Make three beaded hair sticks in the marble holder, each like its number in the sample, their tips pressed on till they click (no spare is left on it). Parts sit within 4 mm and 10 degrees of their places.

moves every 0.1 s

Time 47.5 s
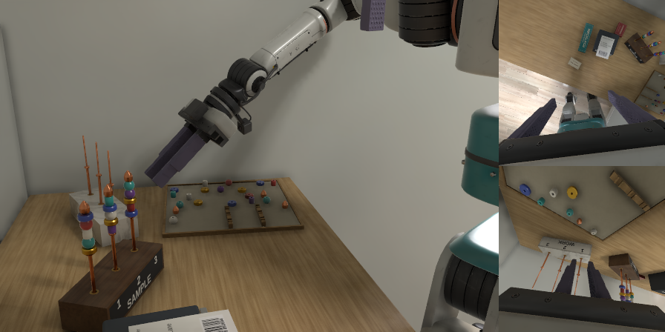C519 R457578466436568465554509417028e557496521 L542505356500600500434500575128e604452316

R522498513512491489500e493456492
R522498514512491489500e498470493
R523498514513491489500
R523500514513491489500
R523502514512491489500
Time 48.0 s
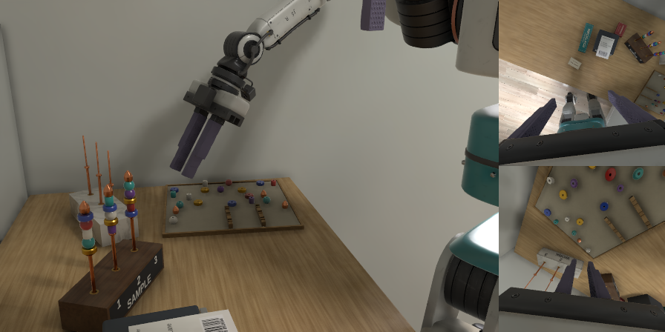C519 R470577473457587475570514430028e556480518 L542505356500600500434500575128e604452316

R522505515512491489500
R521508516513491489500
R522510515513492489500
R522510515513492489500
R522509516513491489500e490498497
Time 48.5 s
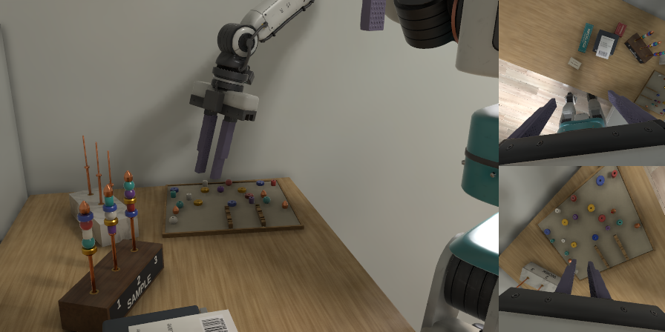C519 R482582481479597492583513446028e553476515 L542505356500600500434500575128e604452316

R521509516513491489500
R520510515512492489500
R518512513512492488500
R514514511513491489500
R512516509513491489500
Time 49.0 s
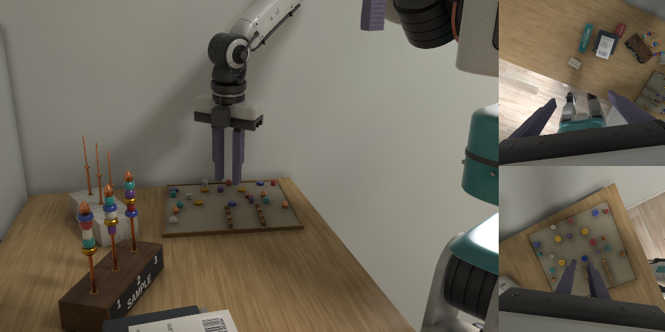C519 R491588488499599513593506463028e544476513 L542505356500600500434500575128e604451316

R508516507512493490500
R504514505509494492500
R502509502505496496500
R501503501502499499500
hold
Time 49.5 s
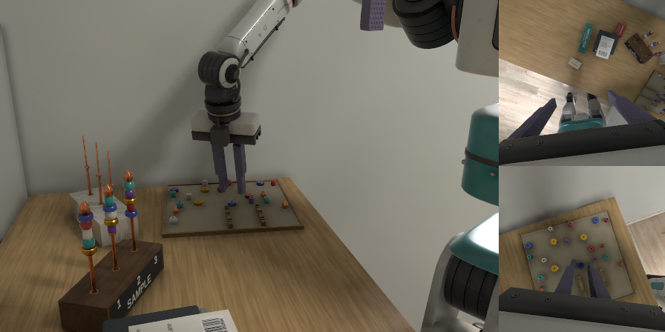C519 R493593490507597525595500470028e534481510 L542505356500600500434500575128e604451316

hold
R499505500
R499510500
R500513500
R500513500
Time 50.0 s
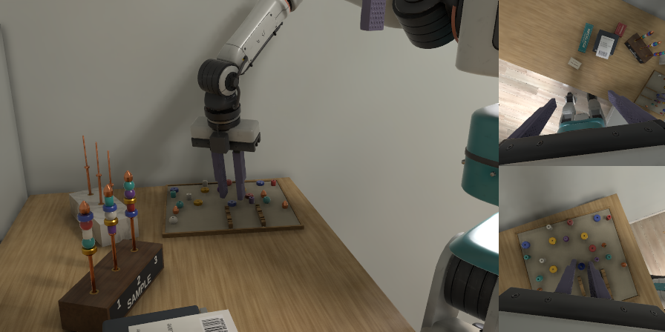C519 R493598490508597524595500470028e532483510 L542505356500600500434500575128e604452316

R500511500
R499507500
hold
hold
R500500500500500500486
hold
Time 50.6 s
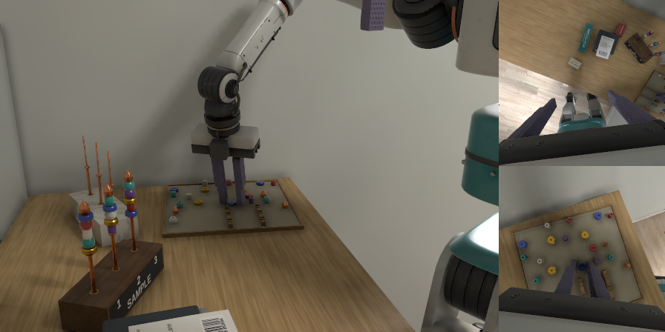C519 R493600490507597525595500470028e531485509 L542505356500600500434500575128e604452316

hold
hold
hold
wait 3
R500491500500499500500
R499480500500497500500
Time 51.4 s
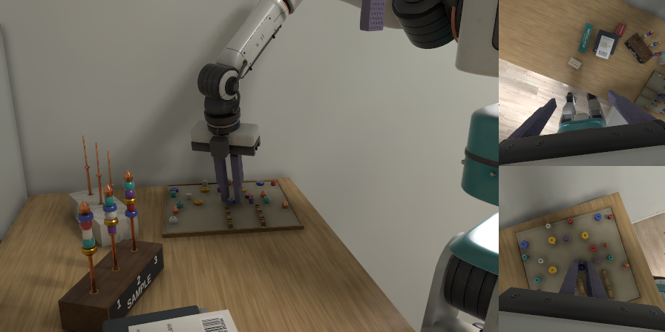C519 R493598490507597525596500471019e531484509 L541505356500600500434500575128e604452316

R492469499500492500500
R484463498500487500500
R471462496500484499500e504500502
R460465495501483499500e495509500
R455467495500483500500e490512498
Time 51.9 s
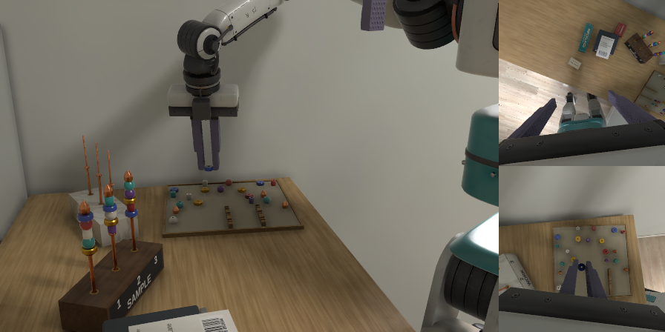C519 R478578488501597526600500497019e535482510 L542505356500600500434500575128e604452316

R454467494500483500500
R454466494500483500500
R456465494501482501500
R463460495501482501500
R470456496501482501500
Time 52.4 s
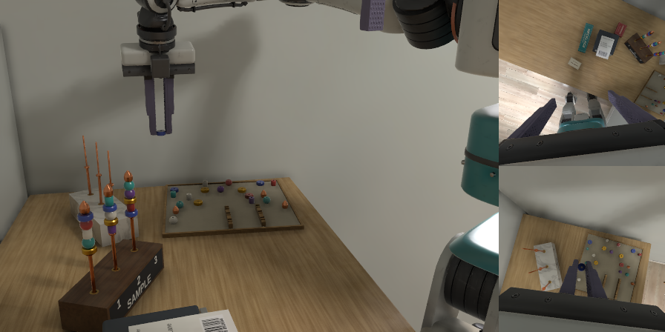C519 R456558486492597524595500530019e526489507 L541505356500600500434500575128e604452316

R468463496500481501500
R461477495500481501500
R452493494501482500500
R447505493501483501500
R449510492501485501500
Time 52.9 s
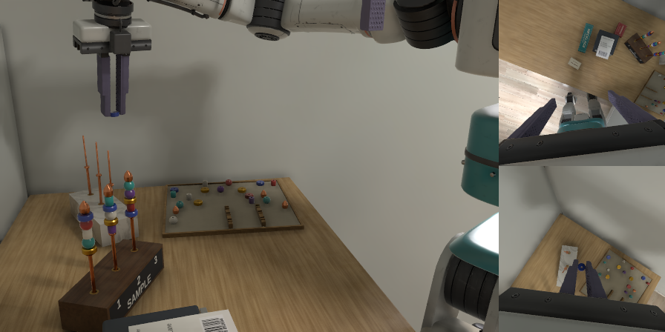C519 R433551483485597519580500560019e512505496 L541505356500600500434500575128e604452316

R455508493501487502500
R467505495502490502500
R478503497502493502500
R488502499
R496500500501499501500
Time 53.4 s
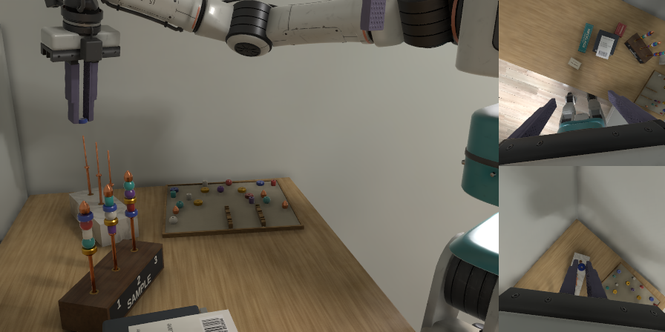C519 R420553481482597518571500570019e503510481 L542505356500600500434500575128e604452316

hold
hold
R499501500
R499503500
R499505501
R499505502
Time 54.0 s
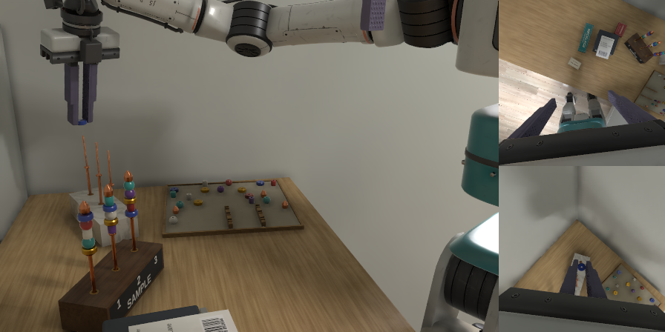C519 R420554481482596519571500570019e503511482 L542505356500600500434500575128e604452316

R499505501
R499505500
R499505500
R500506501
R500506501
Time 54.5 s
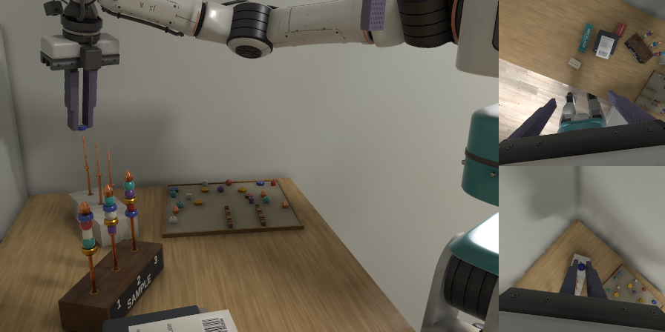C519 R419557481482596519571500570019e503511482 L542505356500600500434500575128e604452316

R500505501
R500505500
R499505500
R499505500
R500506500
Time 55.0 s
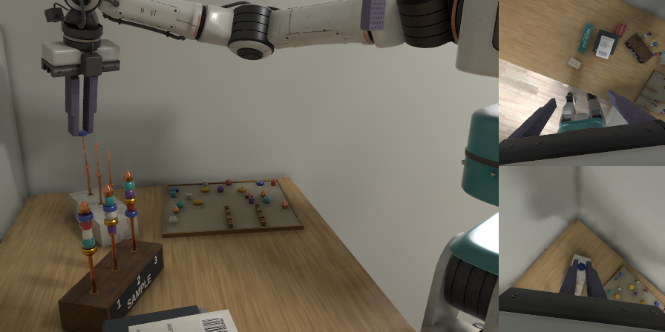C519 R419560482482596519571500570019e503512482 L542505356500600500434500575128e604452316

R500506500
hold
hold
hold
R501506500
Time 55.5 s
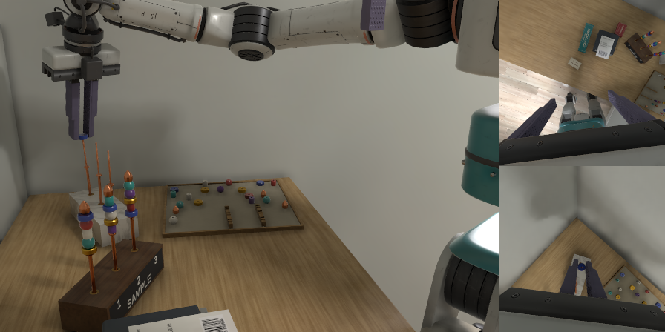C519 R419561481481596519571500570019e504513482 L542505356500600500434500575128e604452316

R501513500
R501519500
R501522499
R500522499
R500519499
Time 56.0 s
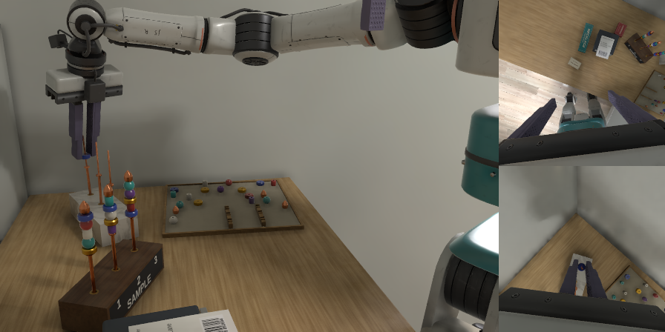C519 R420572481482596519571500570019e505515484 L542505356500600500434500575128e604452316

R501514499
R501509500500500500510
hold
hold
hold
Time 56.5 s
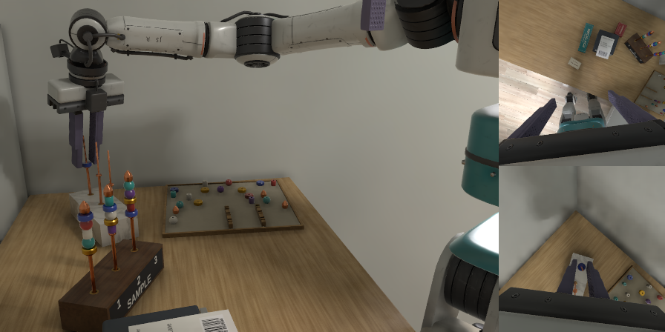C519 R420575481482596519571500570029e505516484 L542505356500600500434500575128e604452316

hold
hold
R500499500
R500491500
R500481500
R500470500
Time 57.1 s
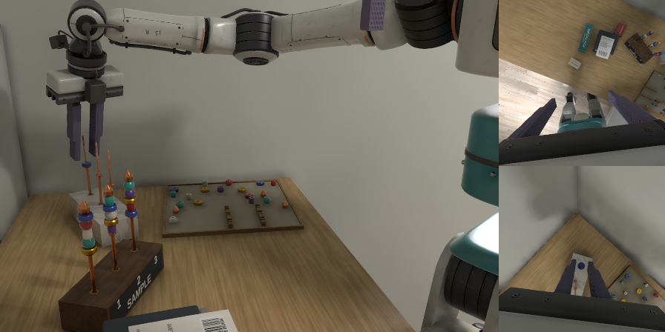C519 R420570481482596519571500570029e505515484 L542505356500600500434500575128e604452316

R500461500500500500492
R505459502500501500500
R512463505500504500500
R525475511500511500500
R536487516500516500500
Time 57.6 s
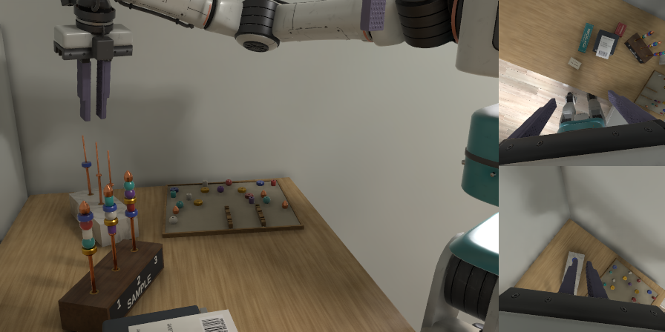C519 R427552484483596521579501562021e507509488 L541505356500600500434500575128e604452316

R542495519500518499500
R544498519499518499500
R544503517499518499500
R544508517499519499500e533461523
R544515517499519499500
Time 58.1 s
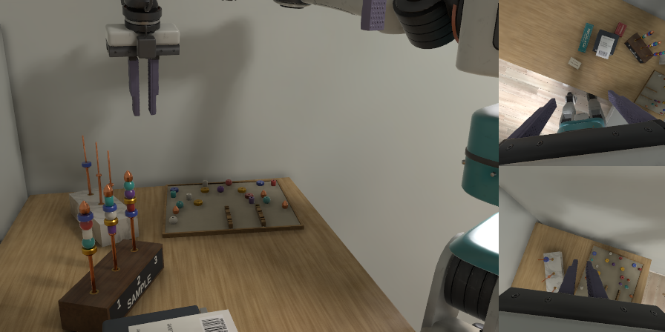C519 R451553494491596525595501532021e524490506 L542505356500600500434500575128e604452316

R543519517499519499500
R542520517499519499500
R542520516499519499500
R542520516499519499500
R541520516499518500500
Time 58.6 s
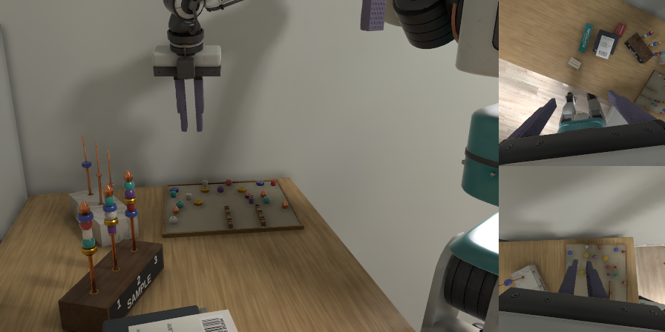C519 R474564503500597526600501497021e539478511 L542505356500600500434500575128e604452316

R541520516500518500500e523489506
R541520516500519499500
R541520516500519499500
R541519516500518500500
R541519516500518500500
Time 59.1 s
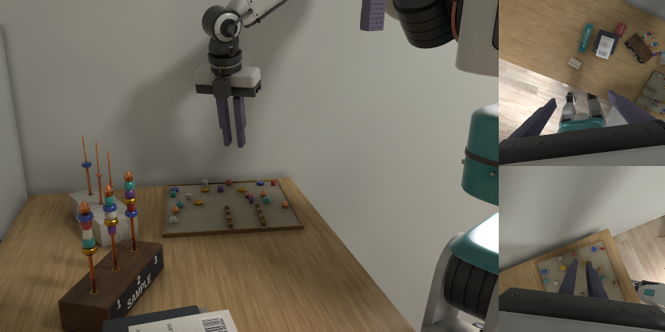C519 R496575512509597525593501463021e551471513 L542505356500600500434500575128e604451316

R541519516499518499500
R541520515499518499500e519497503
R539520514500518500500
R532523512500518500500
R524526509500516500500
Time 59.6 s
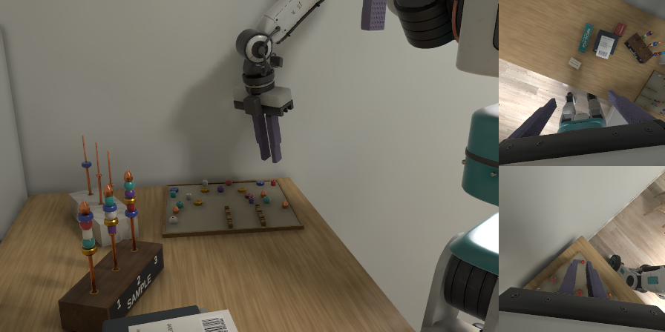C519 R516587519516597519575500434021e559469514 L542505356500600500434500575128e604452316

R513524505500512499500
R505517502500508499500
R501509500500504500500
hold
hold
hold
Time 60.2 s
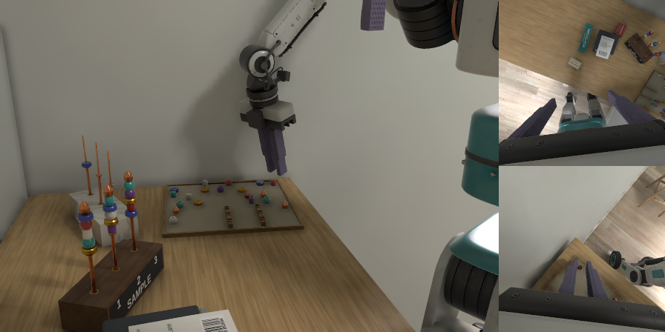C519 R518593520519597517568500427021e556472515 L542505356500600500434500575128e604452316

R499501500500506500500
R499503499500513500500
R499504499500514500500
R498505499500512500500e496507502
R498508499501507500500e495508502
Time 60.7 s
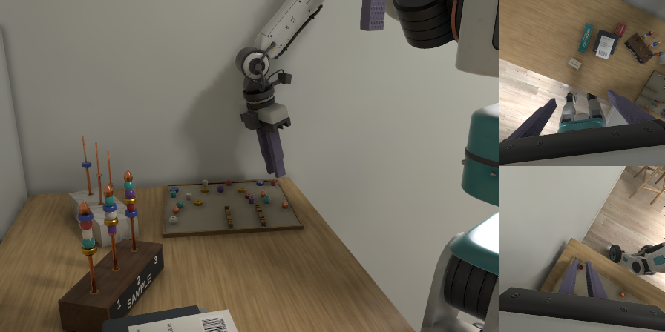C519 R518595519522597513553500415021e554474515 L542505356500600500434500575128e604451316

R499511499
R500510500500500500500
R500508500
hold
hold
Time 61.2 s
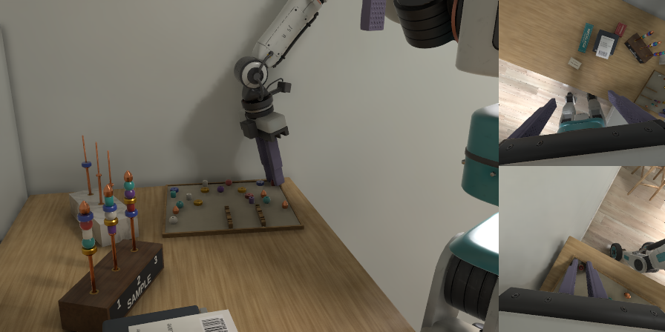C519 R518600519522597513551500414021e551477515 L542505356500600500434500575128e604452316

hold
R500500500500500500487
hold
hold
hold
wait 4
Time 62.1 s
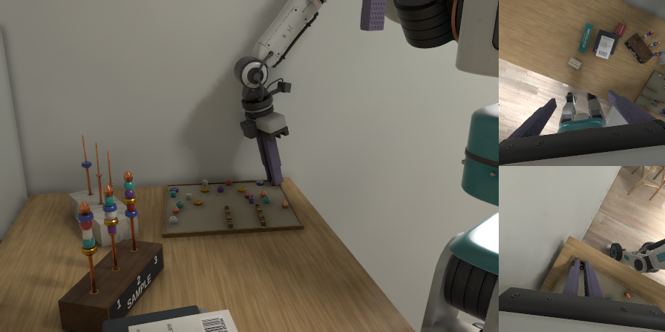C519 R518599519522597513551500414011e551477515 L542505356500600500434500575128e604452316

R500492501
R499482500500498500500
R496474497500492500500
R491470493500486500500
R483472487500483499500
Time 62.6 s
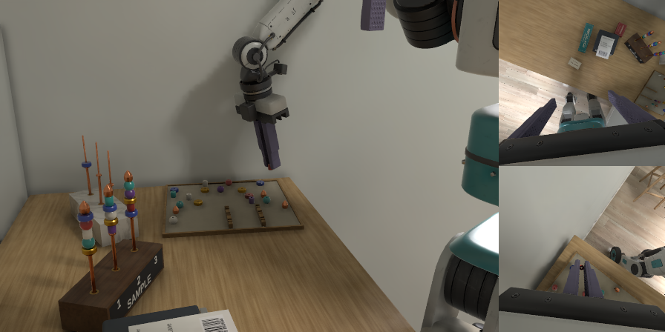C519 R515588517519597517563501423011e556472515 L542505356500600500434500575128e604452316

R475476482500482499500e496499499
R470480479500482500500e491504499
R469481477500482500500e488504499
R469481476500482500500
R468481476500482500500
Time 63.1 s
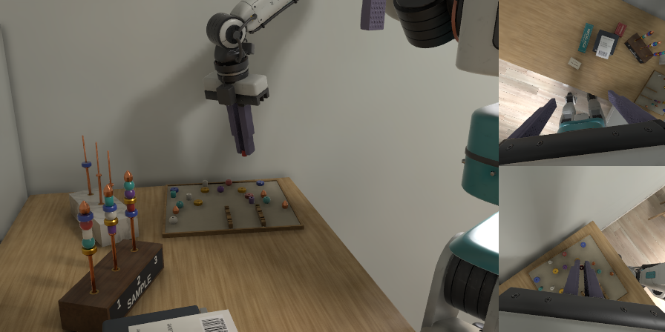C519 R498576505513597523586500449011e551472514 L542505356500600500434500575128e604451316

R469482477500482500500
R469481477500482500500
R468481476499482500500
R468481477499482500500
R468481479500482500500e481514496
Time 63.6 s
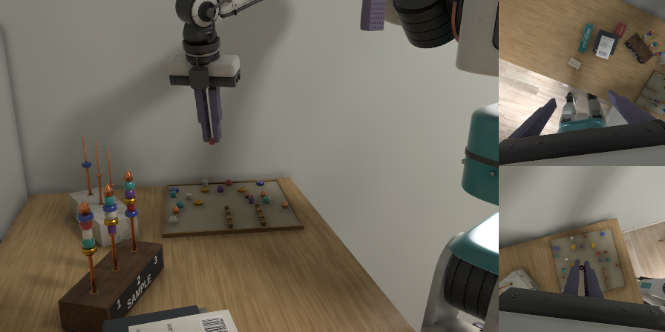C519 R481566493505597525598500481011e541477512 L542505356500600500434500575128e604451316

R467480482500482500500e481516496
R466478485500482500500
R465477488500482501500
R464478492501482501500
R463479495501482501500
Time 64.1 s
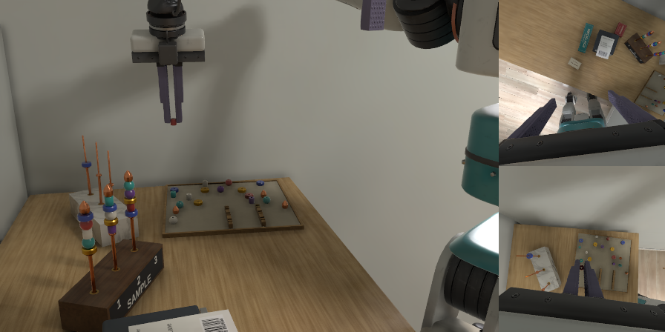C519 R462553486496597526599500515011e530485508 L542505356500600500434500575128e604451316

R462482496500482500500
R461487496500482500500
R459494495501482501500
R457499495501482501500
R456503495501482501500
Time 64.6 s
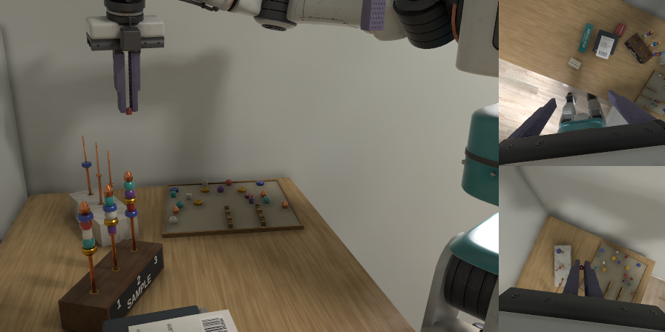C519 R440549484489597522588499547011e516500500 L542505356500600500434500575128e604451316

R456506495501482501500
R458507495501483502500
R461505495501485502500
R470503497501488502500
R479502498501492502500
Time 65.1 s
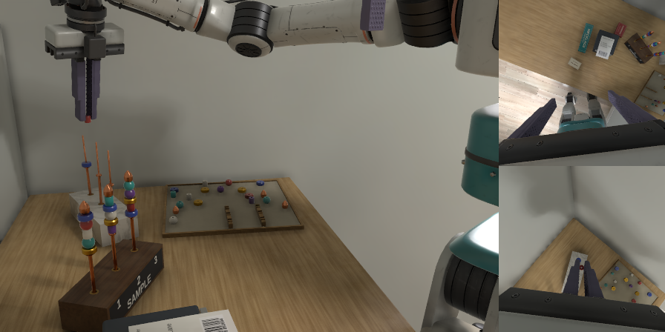C519 R422552481483597518573500569011e503511483 L541505356500600500434500575128e604451316

R489500500501496502500
R496499500
hold
hold
R500501500
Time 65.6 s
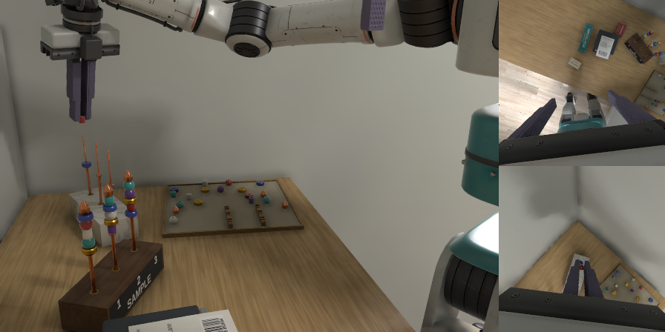C519 R420552481481596519571500570011e503511481 L542505356500600500434500575128e604452316

R499503500
R499505500
R499506500
R499505501
R499505501
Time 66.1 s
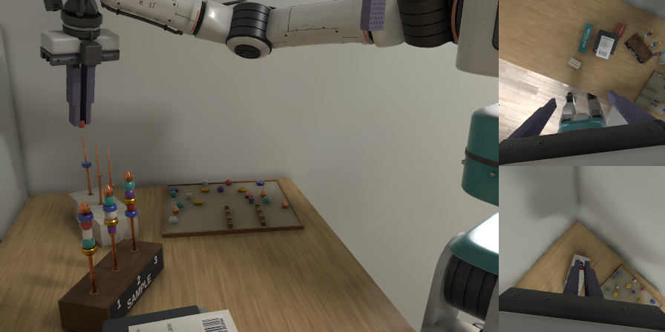C519 R419555482481596519571500570011e503511481 L542505356500600500434500575128e604452316

R499505500
R499506500
R499506500
R500505500
R500505500
